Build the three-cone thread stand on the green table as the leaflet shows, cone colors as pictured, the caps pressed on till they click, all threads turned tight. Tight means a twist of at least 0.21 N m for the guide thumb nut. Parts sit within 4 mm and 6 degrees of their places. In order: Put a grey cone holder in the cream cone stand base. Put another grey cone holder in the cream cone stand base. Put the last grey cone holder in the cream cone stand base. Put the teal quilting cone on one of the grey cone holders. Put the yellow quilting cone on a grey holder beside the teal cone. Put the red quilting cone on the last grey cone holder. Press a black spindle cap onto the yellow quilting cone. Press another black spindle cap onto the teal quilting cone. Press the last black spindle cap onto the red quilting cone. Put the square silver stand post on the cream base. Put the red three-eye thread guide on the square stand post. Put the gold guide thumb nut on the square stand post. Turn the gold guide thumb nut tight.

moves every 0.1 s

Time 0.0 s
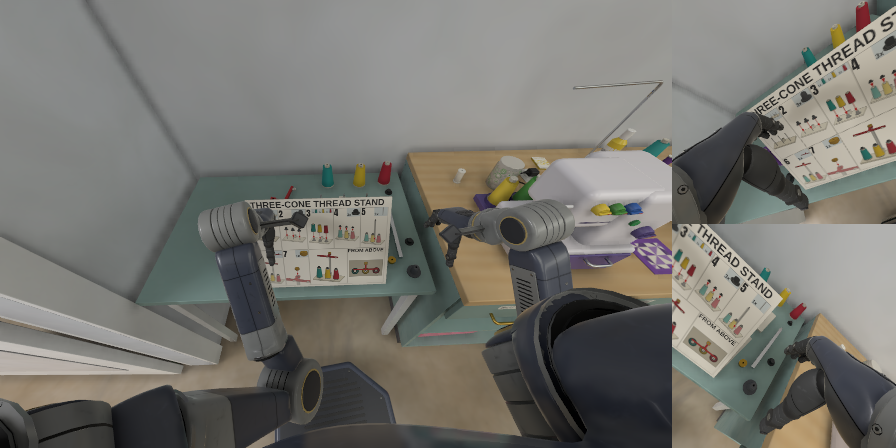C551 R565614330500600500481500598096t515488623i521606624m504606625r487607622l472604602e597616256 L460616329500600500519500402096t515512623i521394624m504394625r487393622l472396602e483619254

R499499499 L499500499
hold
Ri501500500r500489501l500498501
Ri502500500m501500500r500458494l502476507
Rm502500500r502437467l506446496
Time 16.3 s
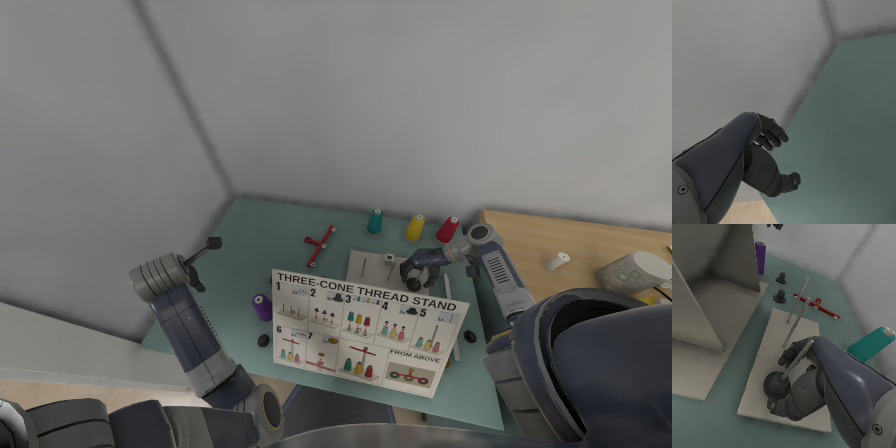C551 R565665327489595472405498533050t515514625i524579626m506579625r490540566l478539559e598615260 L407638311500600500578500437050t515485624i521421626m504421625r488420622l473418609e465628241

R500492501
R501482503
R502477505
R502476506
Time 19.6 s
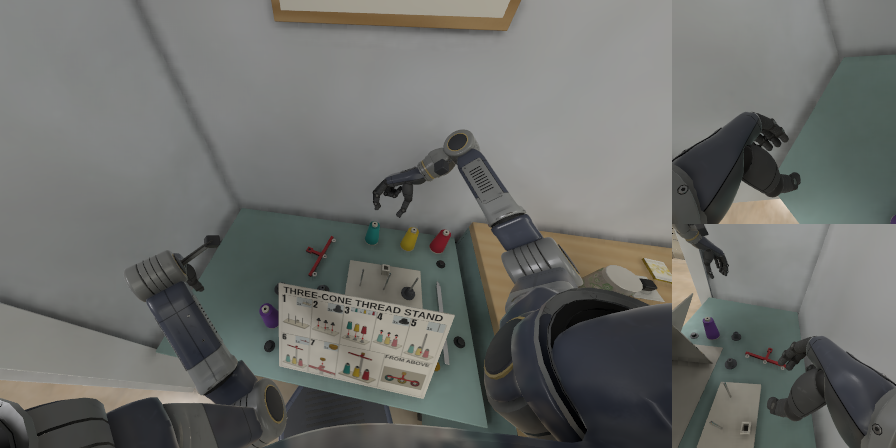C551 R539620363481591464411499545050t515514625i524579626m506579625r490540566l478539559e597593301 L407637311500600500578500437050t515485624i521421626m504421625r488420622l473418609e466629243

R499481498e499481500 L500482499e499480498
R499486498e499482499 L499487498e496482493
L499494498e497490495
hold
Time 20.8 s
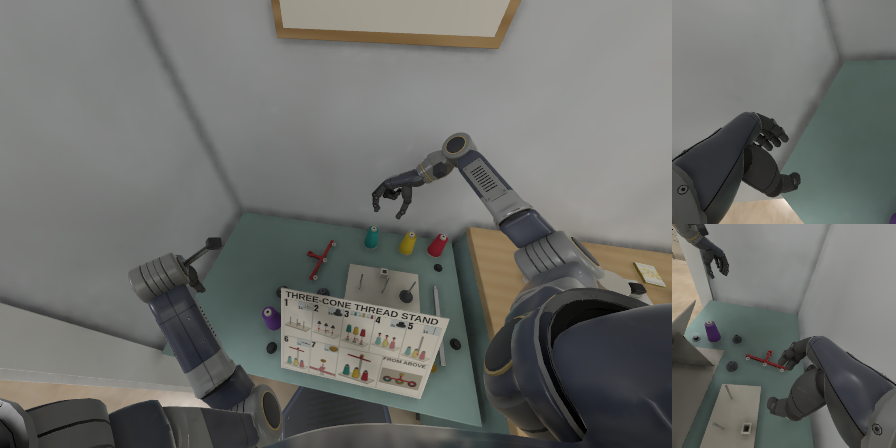C551 R539622363481591464410499545050t515514625i524579626m506579625r490540566l478539559e601587301 L407638311500600500578500437050t515485624i521421626m504421625r488420622l473418609e465629241

Re511478501
Re508481502
hold
R500499499e501495501
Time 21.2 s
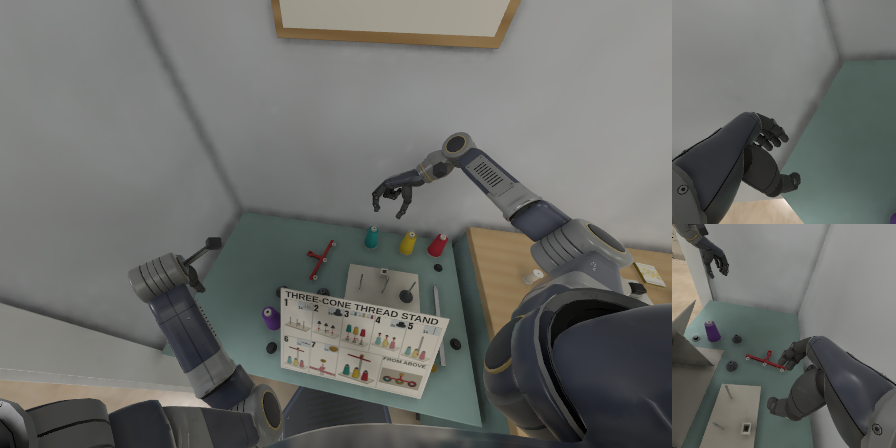C551 R539621363481591464410499545050t515514625i524579626m506579625r490540566l478539559e604579301 L407638311500600500578500437050t515485624i521421626m504421625r488420622l473418609e465628241

hold
hold
hold
R490506495500501500500t500503500i500498500m500498500
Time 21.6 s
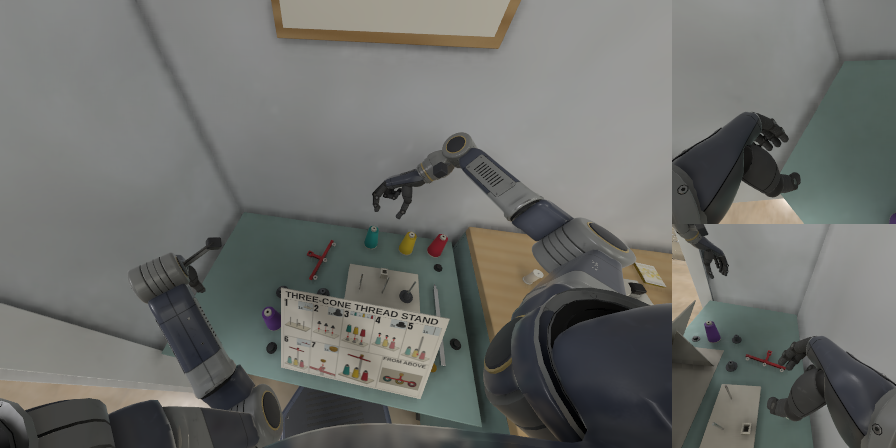C551 R539622363481591464411499545050t515514625i524579626m506579625r490540566l478539559e604578301 L407638311500600500578500437050t515485624i521421626m504421625r488420622l473418609e465629241

R479514491t500508499i499496499m500496499r500500498l501500499
R469521489499501501500t500503500i500499500m500499500r500500499l501500500
R463525487499501501500t500499500r500500501e490515502
R459527485499502500500m500501500r500500501e489514503
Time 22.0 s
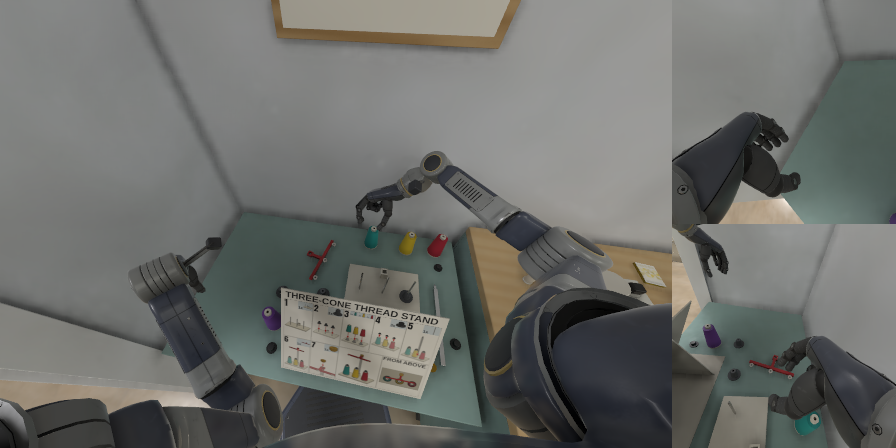C551 R525632357480591463411499546045t515517624i524577626m506578625r490540566l479539559e602584301 L407638311500600500578500437050t515485624i521421626m504421625r488420622l473418609e465629241

R459527485499502500500e487515504
R459527485499502501500e485516504
R459528485e483516504
R459528485500502501500e481515505
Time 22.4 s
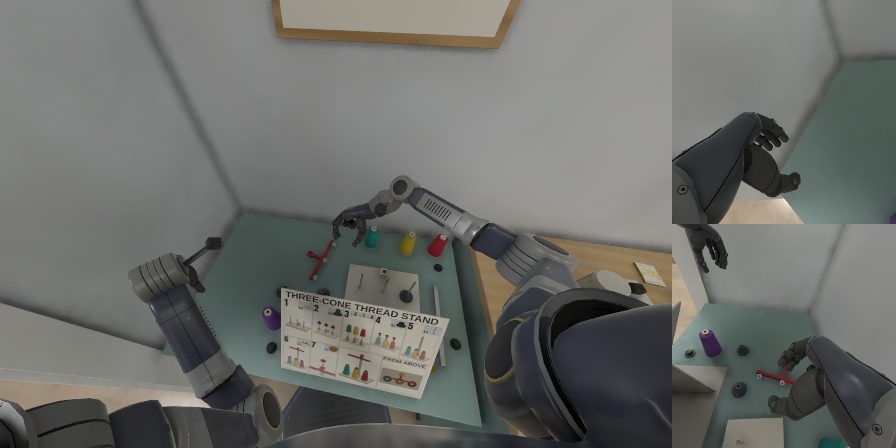C551 R506645351478590462413499549046t515516624i524578626m506578625r490540566l479539559e595591303 L407638311500600500578500437050t515485624i521421626m504421625r488420622l473418609e465629241

R459528485499502501500e479515506
R460528485499502500500e477515506
R460528485499502500500e476514506
R459527486499502501500e474514506
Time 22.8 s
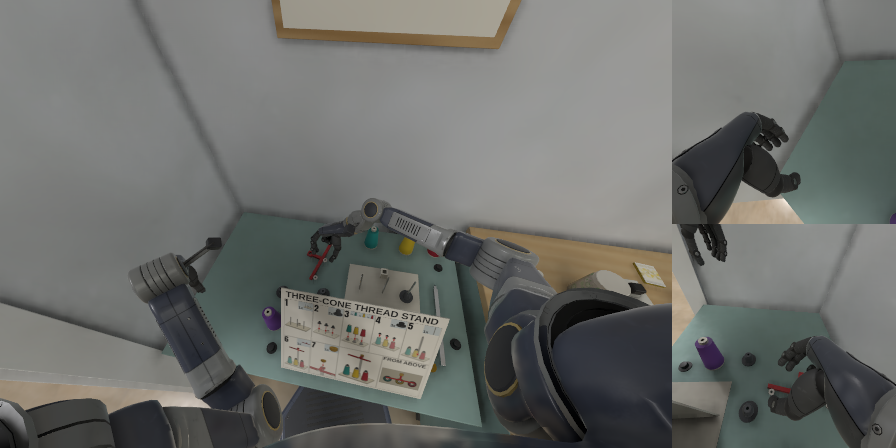C551 R488658344476589460414500551046t515516624i524578626m506578625r490540566l479539559e585598305 L407638311500600500578500437050t515485624i521421626m504421625r488420622l473418609e465628241

R459527486500502501500e472514505
R460528485500502501500e470513504
R460528485500502501500e468512503
R460528486e465512502
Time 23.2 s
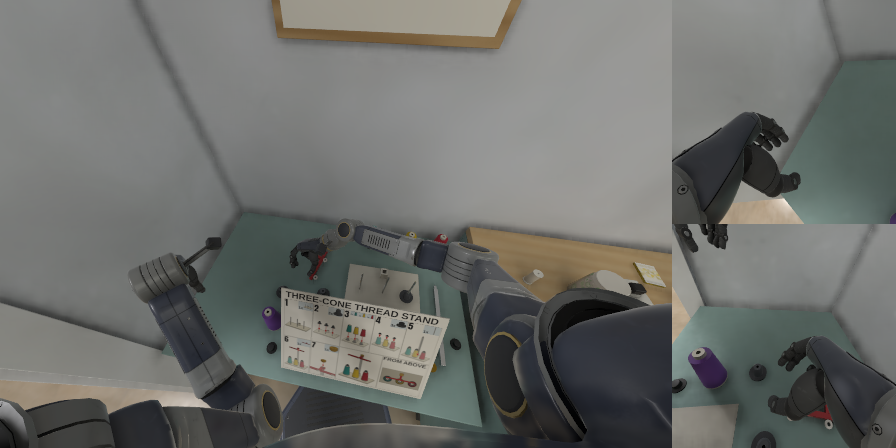C551 R470671337474588460415500553046t515516624i524578626m506578625r490540566l479539559e572603307 L407638311500600500578500437050t515485624i521421626m504421625r488420622l473418609e465628241

R461528486500502500500e463511501
R462529486499502501500e461511498
R465528488499502501500
R475524491499502501500
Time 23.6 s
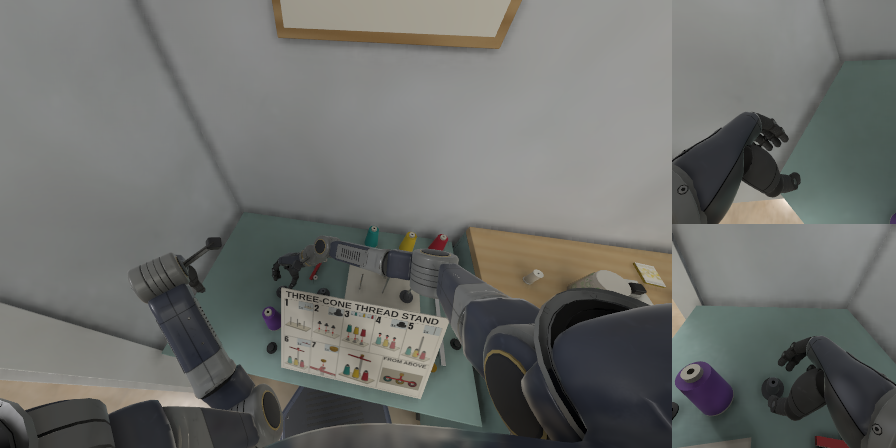C551 R454683331473587459416500555046t515516624i524578626m506578625r490540566l479539559e555608306 L407638311500600500578500437050t515485624i521421626m504421625r488420622l473418609e466629241

R485519494500502501500
R493511497
hold
hold
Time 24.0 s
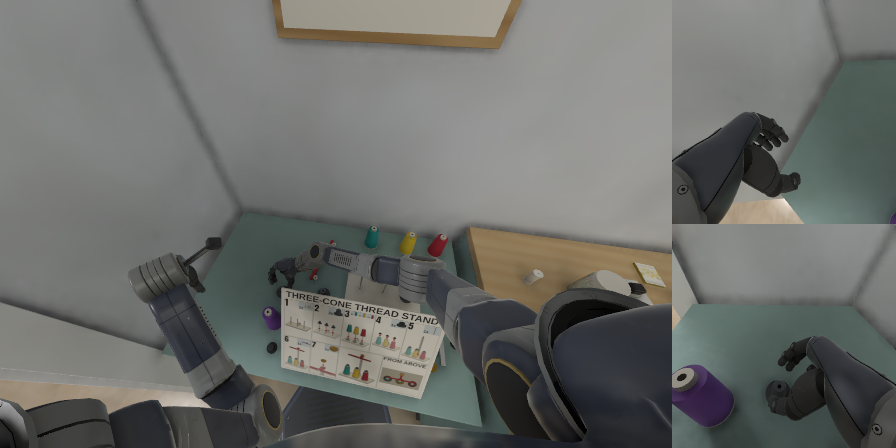C551 R451688331472587459417500556046t515516624i524578626m506578625r490540566l479539559e548610303 L407638311500600500578500437050t515485624i521421626m504421625r488420622l473418609e466628241

hold
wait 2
R501499499
R502499499
hold
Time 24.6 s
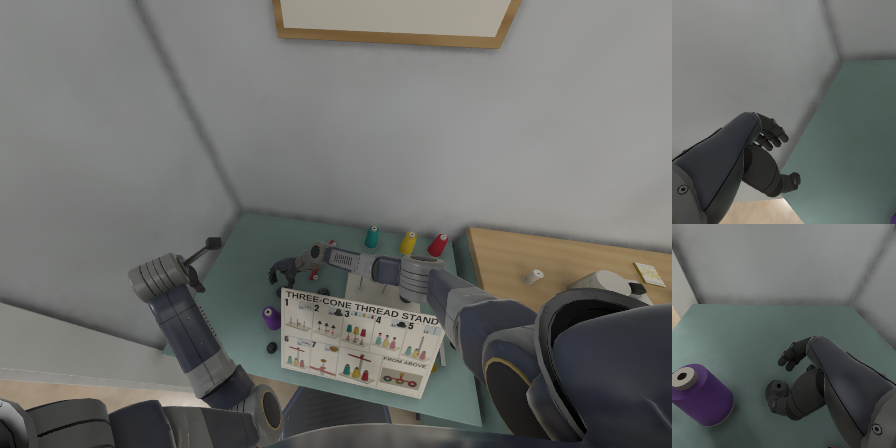C551 R452688331472587459417500556046t515516624i524578626m506578625r490540566l479539559e549610303 L407638311500600500578500437050t515485624i521421626m504421625r488420622l473418609e466628241

hold
hold
R500505499t500505500i500494500m500496500
R501511498
R501512497t500505500i500494500m500496500
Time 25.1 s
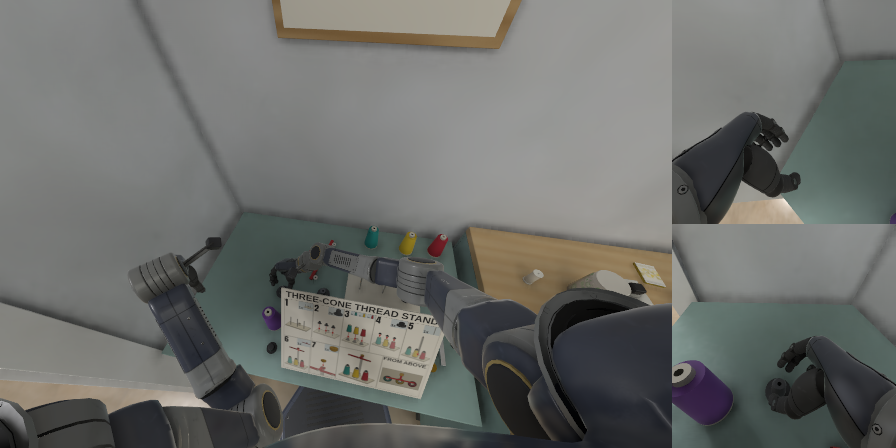C551 R452690330472587459417500556039t515520624i524573626m506575625r490540566l479539559e547611302 L407638311500600500578500437050t515485624i521421626m504421625r488420622l473418609e466628241

R501512499t500504500i500494500m500496500
R500511500t500504500i500494500m500496500
R500510499t500504500i500494500m500496500
Rt500504500i500494500m500496500
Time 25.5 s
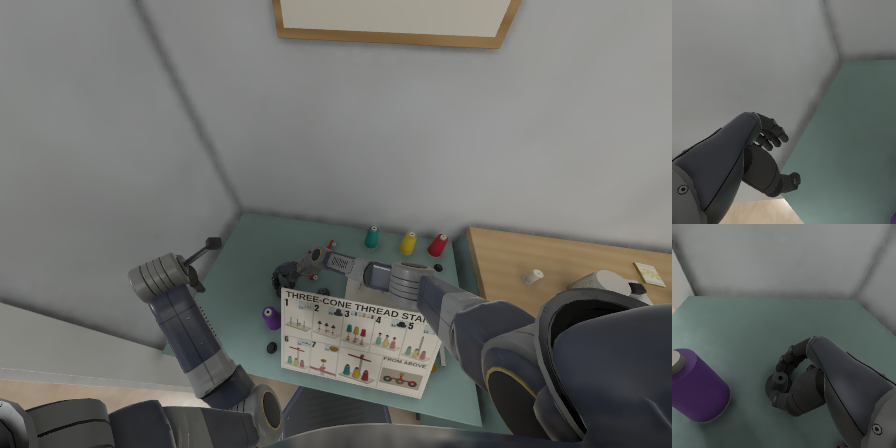C551 R452696330472587459417500556028t515524624i524566626m506570625r490540566l479539559e543613300 L407638311500600500578500437050t515485624i521421626m504421625r488420622l473418609e466628241

R501501498t500505500i500494500m500496500
Rt500505500i500494500m500496501
Rt500500499i500498500m500496501
Rt500499500m500495500
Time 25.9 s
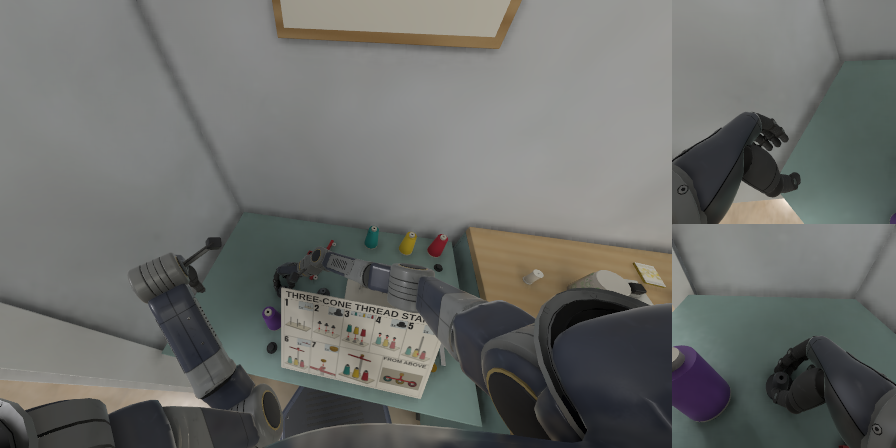C551 R452696330472587459417500556021t515527625i524561626m506565626r490540566l479539559e543613299 L407638311500600500578500437050t515485624i521421626m504421625r488420622l473418609e466629241

Rt500501500i499497499m500499499
Rt501509498i499494498m500498498r500500499
Rt501515496i499492498m500496498r500500497l500500498
Rt501518495i498491497m500493498
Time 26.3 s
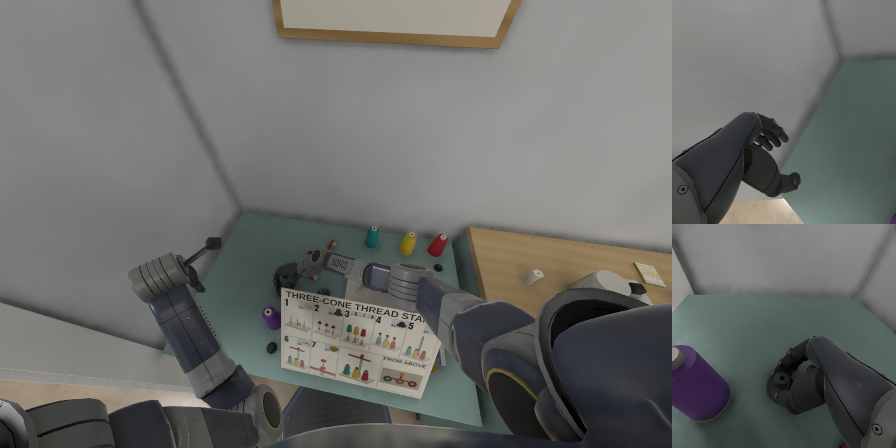C551 R452696330472587459417500556018t515528624i524559626m506563625r490540565l479539559e543613299 L407638311500600500578500437050t515485624i521421626m504421625r488420622l473418609e466628241

Rr500500497l501500497
Rr500500497
Rr500500497l501501498
R501497500r500500497l500500498
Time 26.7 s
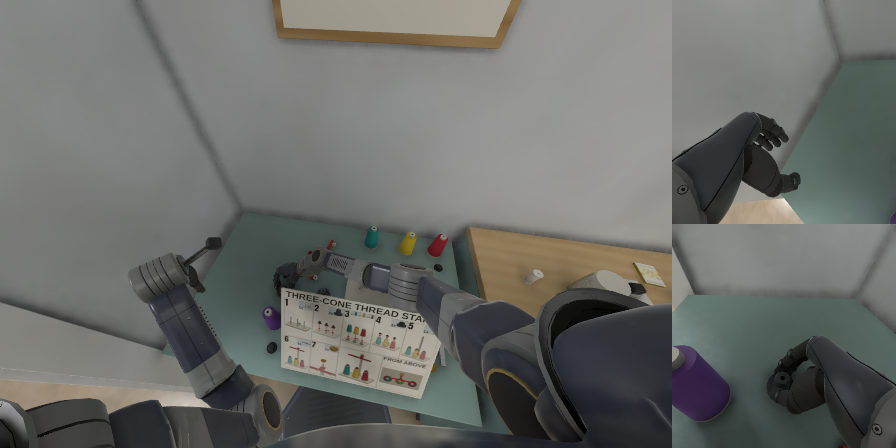C551 R452696330472587459417500556017t515529624i523559626m506563625r490540561l479539556e543613299 L407638311500600500578500437050t515485624i521421626m504421625r488420622l473418609e466628241

R501489500
R504479499r500501497l500500498
R519474500e535494509
R534474500e547494506
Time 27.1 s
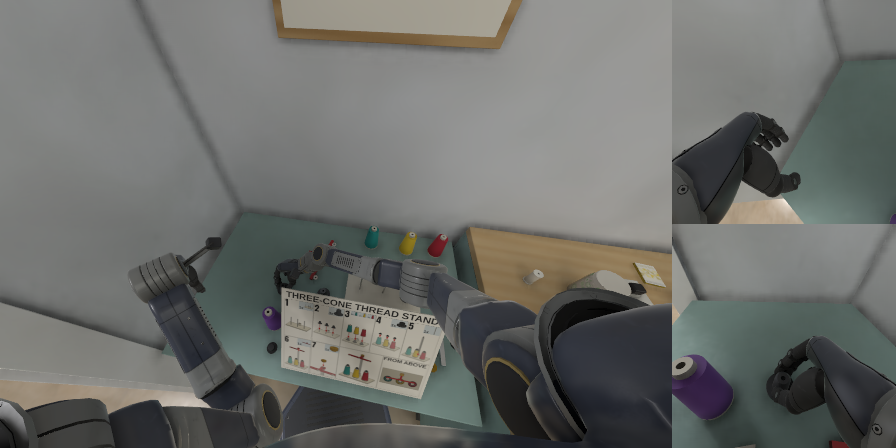C551 R455689331472587459417500556017t515529624i523559626m507563625r490541558l479540553e552612302 L407638311500600500578500437050t515485624i521421626m504421625r488420622l473418609e466628241

R543474500r499501498l500501498e550495499
R546475500e548495494
R547475500e545494490
R547476499m499493497r500502499l500501499e542493487
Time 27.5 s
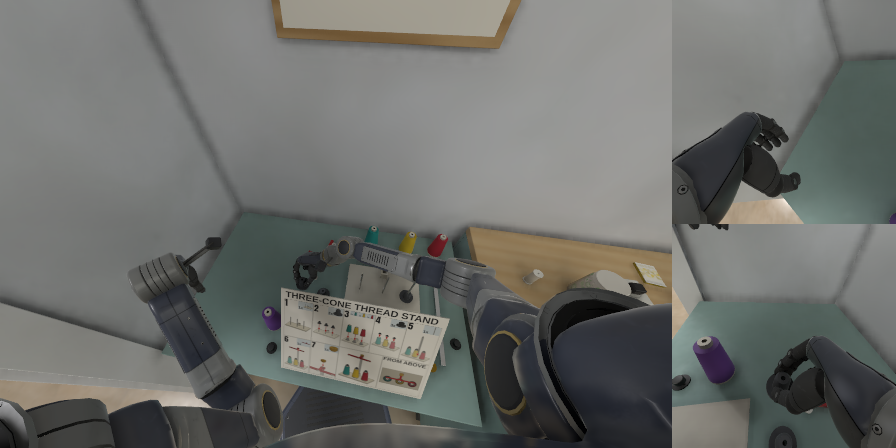C551 R474678331471587460418499557017t515529624i523559626m507563625r490541556l478541551e574609300 L407638311500600500578500437050t515485624i521421626m504421625r488420622l473418609e465628241

R547476500e539492486
R546476500e536491485
R546476500e534490484
R547476501e531489483
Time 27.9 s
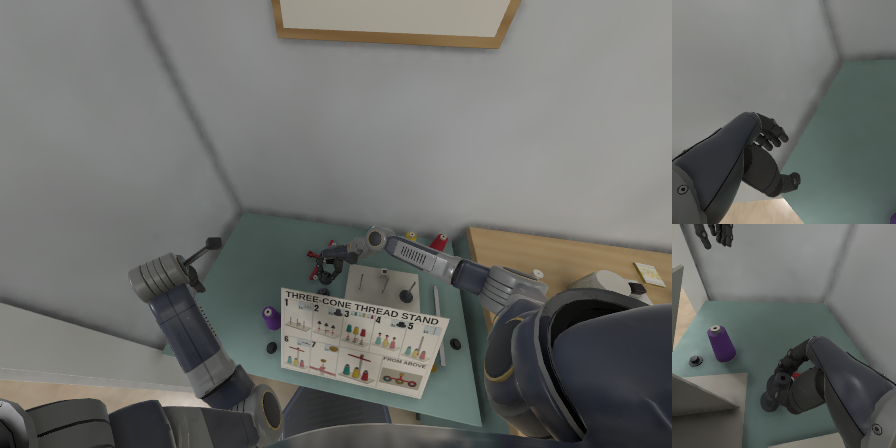C551 R495667332471587460418499557017t515529624i523559626m506563625r490543556l478541551e591605293 L407638311500600500578500437050t515485624i521421626m504421625r488420622l473418609e465628241

R547476501e529488482
R546477501e526487482
R545479501e523488482
R542482500e519490484
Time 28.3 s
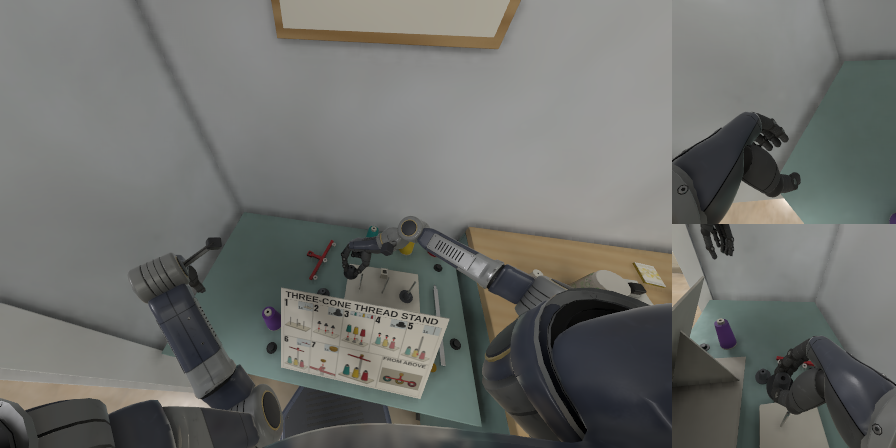C551 R515658333472587460418499557017t515529624i523559626m506563625r490543556l478541551e604600284 L407638311500600500578500437050t515485624i521421626m504421625r488420622l473418609e465629241

R528495500e510496489
R513506500e501501496
R504507500
hold
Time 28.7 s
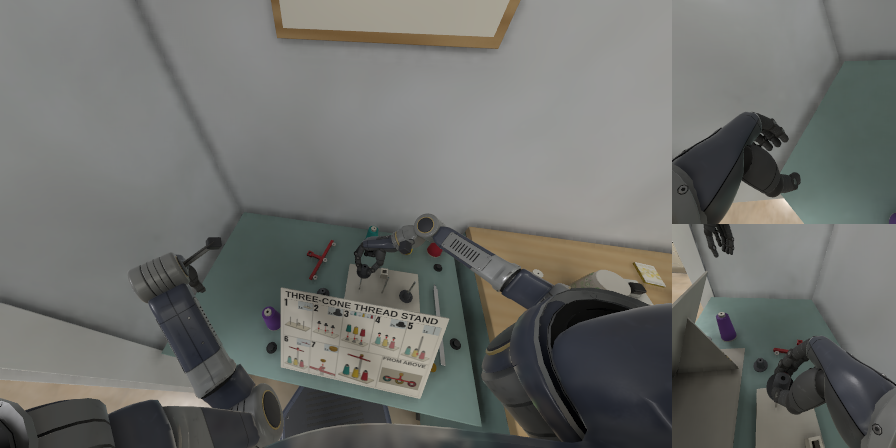C551 R524658334472587459417499556017t515529624i523559626m506563625r490543556l478541551e606600281 L407638311500600500578500437050t515485624i521421626m504421625r488420622l473418609e465628241

hold
hold
R498501498502500499500
R496503497504500499500
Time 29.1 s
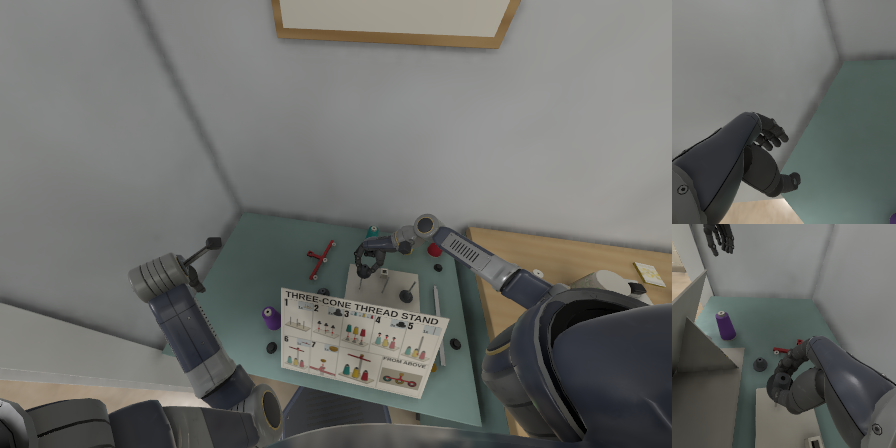C551 R523658334472587460417499556017t515529624i523559626m506563625r490543556l478541551e606600281 L407638311500600500578500437050t515485624i521421626m504421625r488420622l473418609e465629241

R496506498503500499500
R498508499
R499509499
R500510499
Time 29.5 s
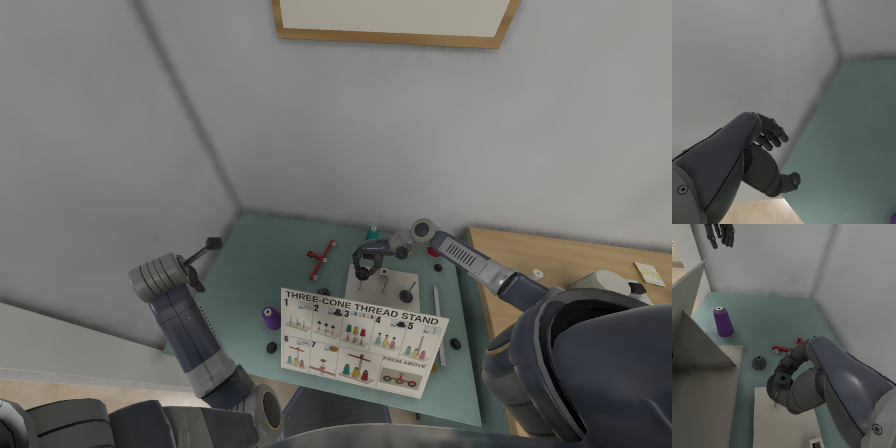C551 R523662333473589462417499556017t515529624i523559626m506563625r490543556l478541551e605602280 L407638311500600500578500437050t515485624i521421626m504421625r488420622l473418609e465628241

R500516499
R500524499
R499531499e489511500
R499534499e487512501
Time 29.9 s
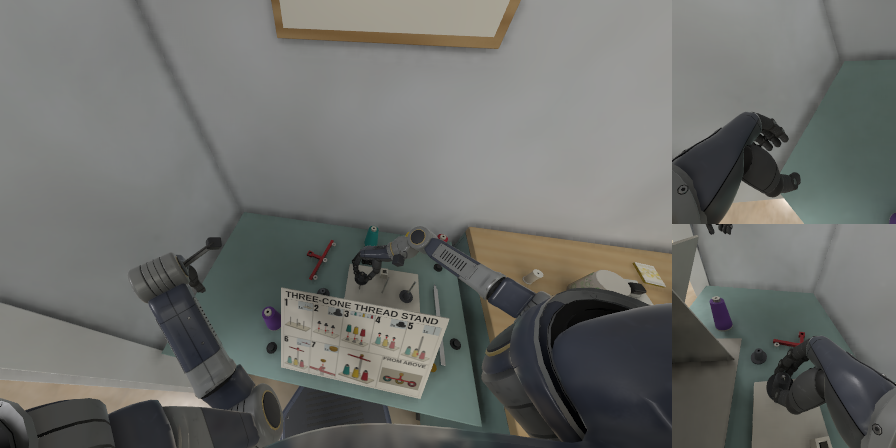C551 R522672333473588462417499556017t515529624i523559626m506563625r490543556l478541551e601606279 L407638311500600500578500437050t515485624i521421626m504421625r488420622l473418609e465628241

R500535499e485513501
R500534499e484513501
R500528499e486511501
R500521499e489508502
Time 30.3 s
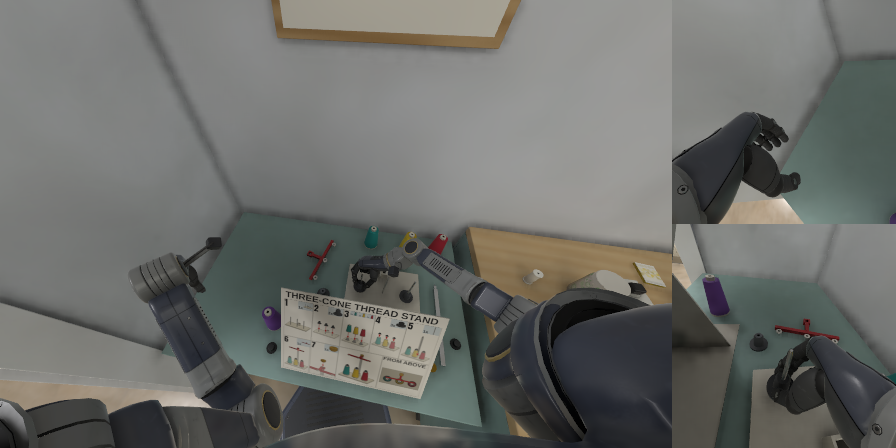C551 R523687333473588462417499556017t515529624i523559626m506563625r490543556l478541551e595612280 L407638311500600500578500437050t515485624i521421626m504421625r488420622l473418609e465628241

R500515499e492505502
R499510499
R499505499
R500501499
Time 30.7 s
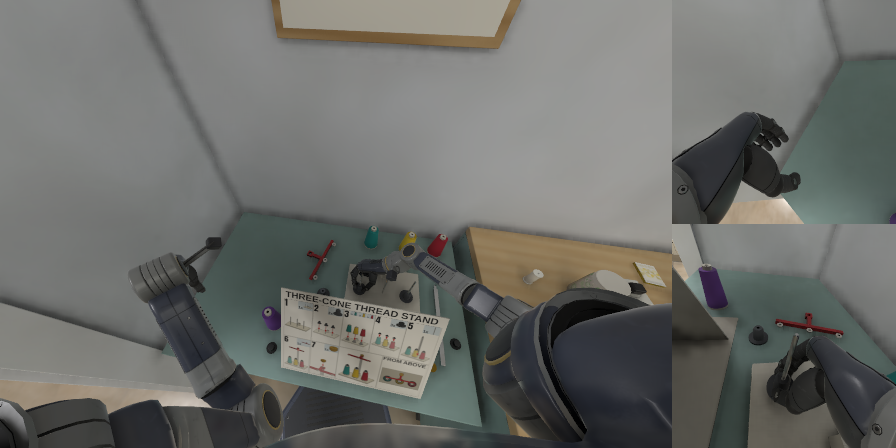C551 R522692333473588462417499556017t515529624i523558625m506563625r490543556l478541551e592613280 L407638311500600500578500437050t515485624i521421626m504421625r488420622l473418609e465628241

Rt501516495i499492497m500494498
L500500499
Rt500512497i499494498m500496499
Rt500504499i499498499m500498499
R500499499t500499500i500501500m500501500
Rt500498500i500502500m500502500
Rt500497500i500503500m500503500
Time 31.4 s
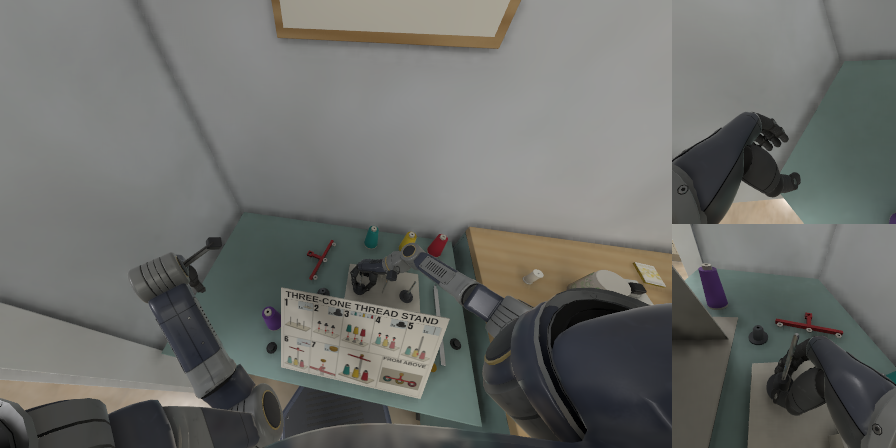C551 R523692333473589462417499556021t515527624i524561626m506565625r490543556l478541551e592613280 L407638311500600500578500437050t515485624i521421626m504421625r488420622l473418609e465628241

Rt500496500i499504500m500504500
Rt500489500i500515500m500511500r500498504l500499503
Rt500491500i500515500m500510500r500499504
Rr500498507l501498506
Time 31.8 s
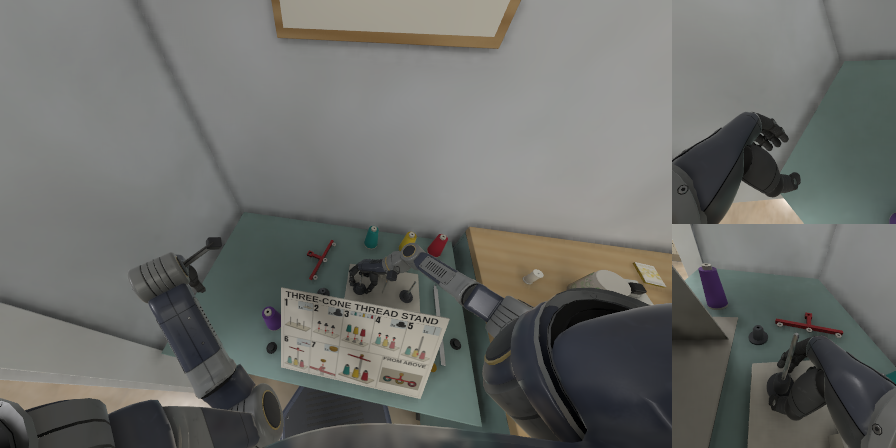C551 R523692333473589462417499556043t515517624i524576626m506576625r490542559l478540553e592613280 L407638311500600500578500437050t515485624i521421626m504421625r488420622l473418609e465628241

Rr500499504l501499503
Rr500500503
Rr500500502l500500502
Rr500500502
Rr500500502
R500497500r500500502l500500502
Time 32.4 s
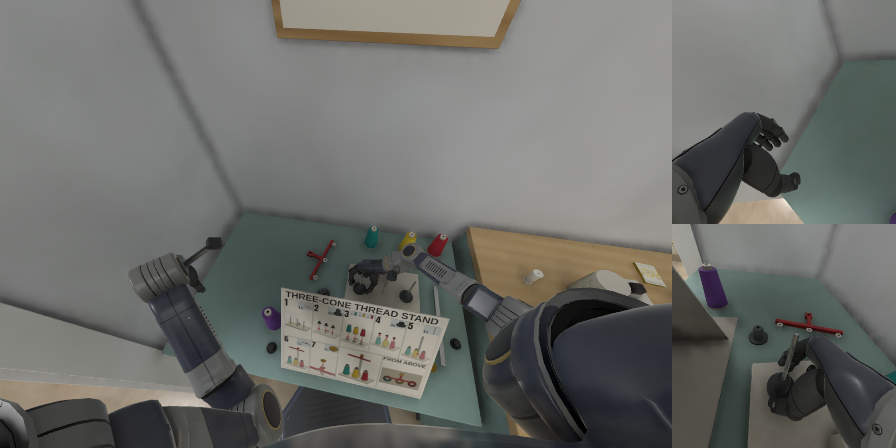C551 R523692333473589462417499556046t515516624i524578626m506577625r490541565l478539558e592613280 L407638311500600500578500437050t515485624i521421626m504421625r488420622l473418609e465628241

R502490503r500499501
R505483506
R507479508l501500500
R507477508
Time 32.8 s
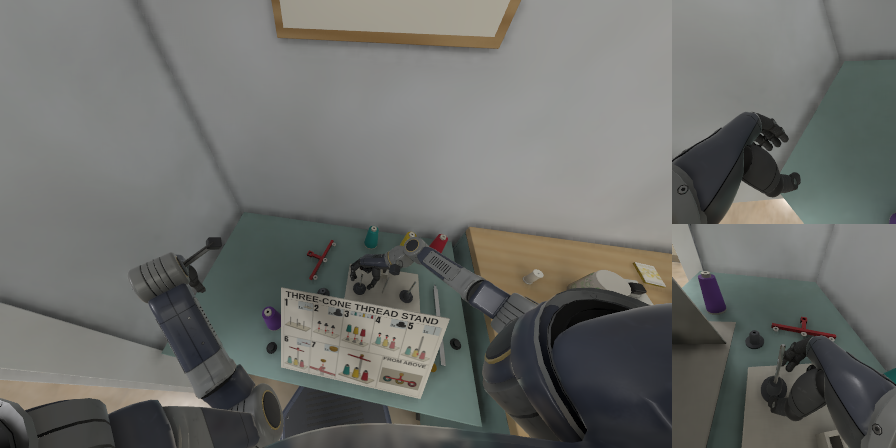C551 R525686336473589462417499556046t515516624i524578626m506577625r490540566l478539560e595611281 L407638311500600500578500437050t515485624i521421626m504421625r488420622l473418609e465628241

R504473505500499500500e511487506
R502469502501496500500e513484507
R501461501502494499500e514482508
R498454499502492499500e514480510
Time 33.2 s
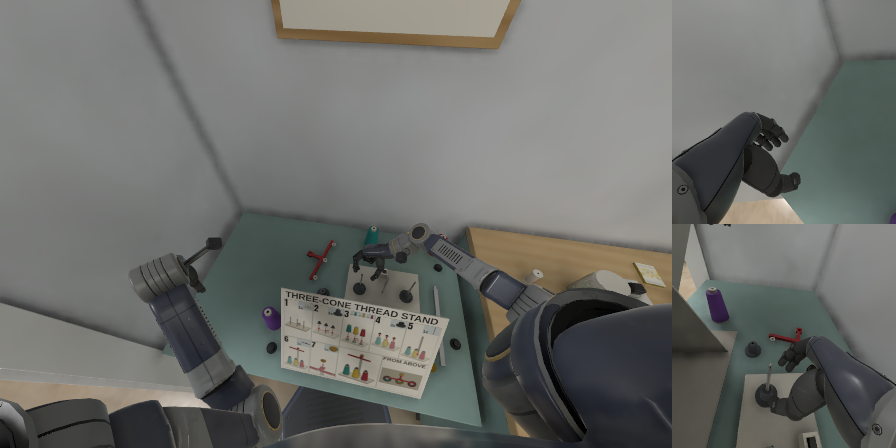C551 R526672338476589463414498552046t515516624i524578626m506577625r490540566l479539559e601604283 L407638311500600500578500437050t515485624i521421626m504421625r488420622l473418609e465629241

R489454497502490499500e509480516
R479462495502488499500e501483521
R467484492502488499500e489493524
R457506490502489499500e478503524
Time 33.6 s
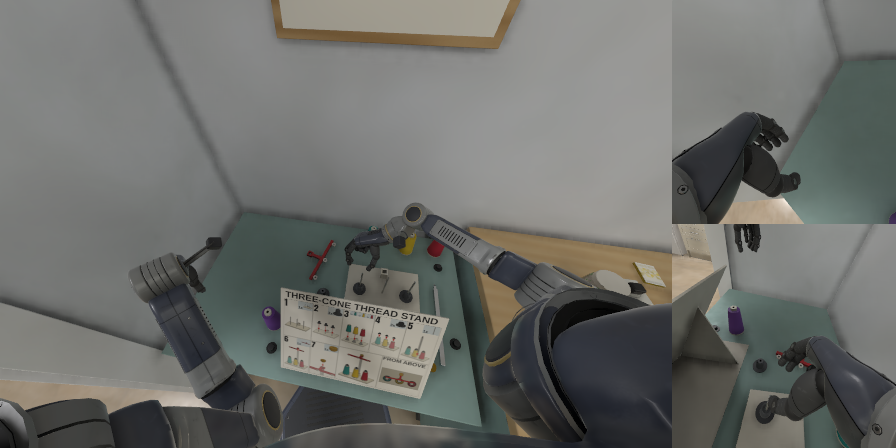C551 R517657336484591462407498536046t515516624i524578626m506577625r490540566l479539559e601597292 L407638311500600500578500437050t515485624i521421626m504421625r488420622l473418609e465629241

R453518489502490499500e472508523
R455522489503491499500e469509521
R459527490503492499500e467511518
R463531491503492499500e465512515
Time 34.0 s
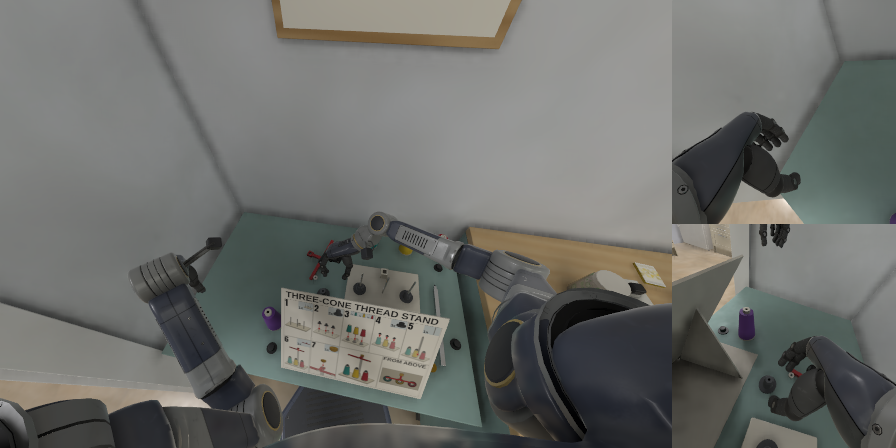C551 R498667331491593463402499522046t515516624i524578626m506577625r490540566l479539559e588601301 L407638311500600500578500437050t515485624i521421626m504421625r488420622l473418609e465629241

R472536493503491499500e465513510
R482539495502491500500e466513506
R491534496502493500500
R497525498502496500500
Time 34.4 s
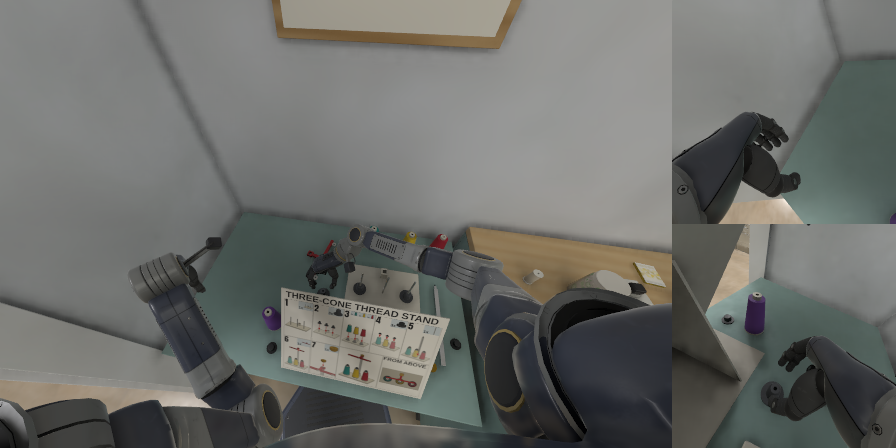C551 R490683329497594465400500509046t515516624i524578626m506577625r490540566l479539559e573606303 L407638311500600500578500437050t515485624i521421626m504421625r488420622l473418609e466628241

R500513499
hold
R501499500501500500500
hold
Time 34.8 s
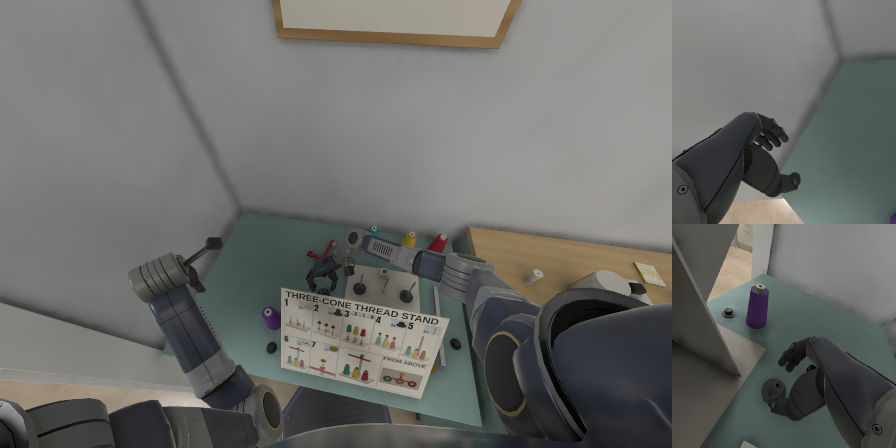C551 R489687329497594466400500508046t515516624i524578626m506577625r490540566l479539559e571608303 L407638311500600500578500437050t515485624i521421626m504421625r488420622l473418609e465629241

R500500499t500504500i500496500m501496500
R500505499t500505500i500495500m501495500
R500510500t500505500i500495500m500495500
R499512500t500504500i500495500m500495500
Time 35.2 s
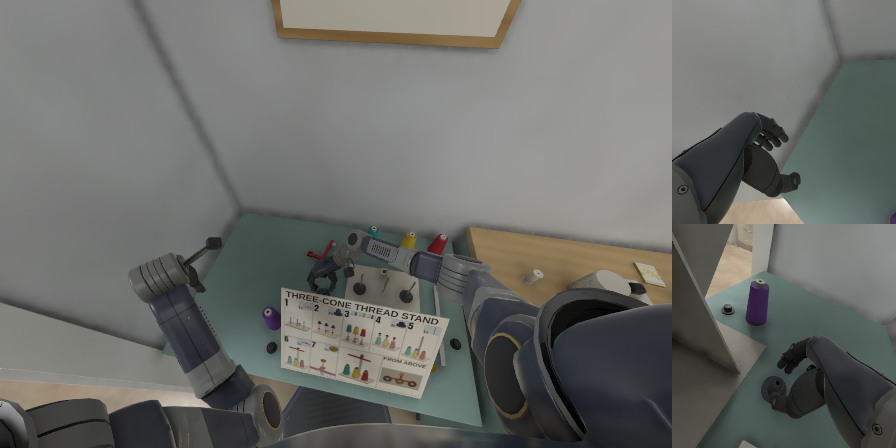C551 R489690329497594466400500508036t515521624i523572626m506571625r490540566l479539559e570609302 L407638311500600500578500437050t515485624i521421626m504421625r488420622l473418609e465629241

R500512499t500504500i500495500m500495500
R500511499t500504500i500495500m500495500
R500510499t500504500i500494500m500495500
R500506498t500504500i500494500m500495500
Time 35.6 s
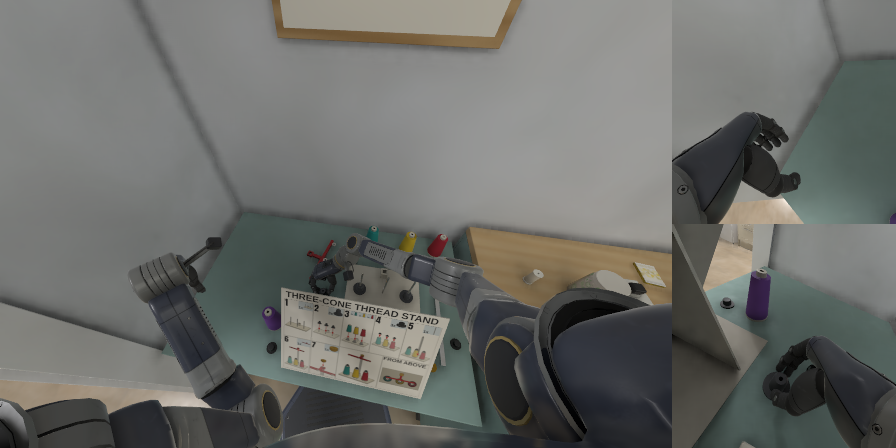C551 R489695329497594466400500508024t515526624i524565626m506565625r490540566l479539559e566610302 L407638311500600500578500437050t515485624i521421626m504421625r488420622l473418609e466628241

Rt500504500i500494500m500495500
Rt500504500i500494500m500495500
Rt500501500i500499500m500499500
Rt501507498i499497498m500498498r500500499
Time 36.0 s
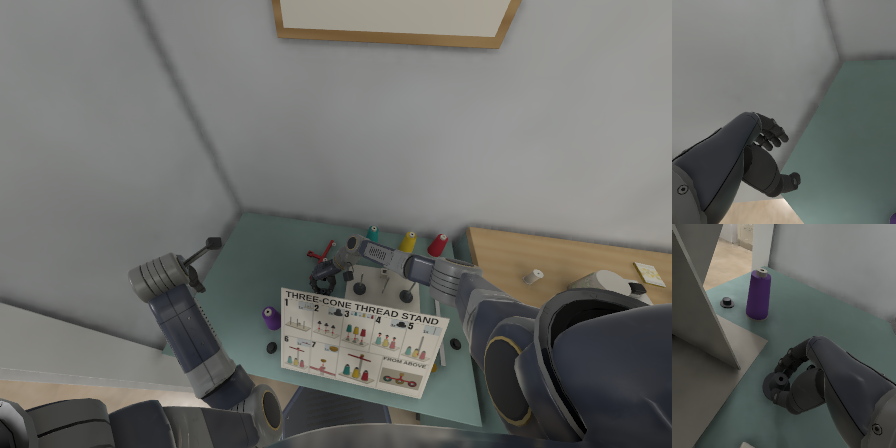C551 R489695329497594466400500508020t515527625i524562626m507562626r490540566l479539559e566611302 L407638311500600500578500437050t515485624i521421626m504421625r488420622l473418609e465628241

Rt501513496i499495497m499495497r500500497l500500497
Rt501516495i499492497m499493497
Rt501515496r500500497
Rr500500497l501501498
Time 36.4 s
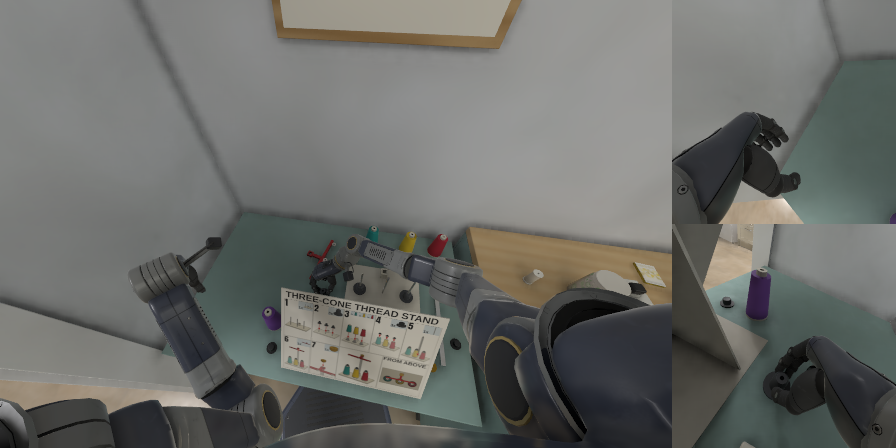C551 R489695329497594466400500508018t515529624i524562625m506562625r490540562l479539556e566611301 L407638311500600500578500437050t515485624i521421626m504421625r488420622l473418609e466629241

Rl501501498
Rr500500497l501501498
Rl500500498
R501498499r500501497l500500498
R500489500
